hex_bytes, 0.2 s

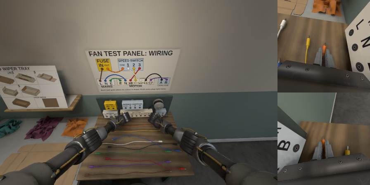R 251 777 487, 65 71 28, 40 0 -92, 11. L -250 777 453, -70 71 8, 11 0 99, 10. Base. Head 0 40. Camera 1643, 0 64 77, 100 0 0

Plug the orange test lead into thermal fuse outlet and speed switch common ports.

84C86274481D8027E2FFF8637AA7567B9801848FFE800800800800800
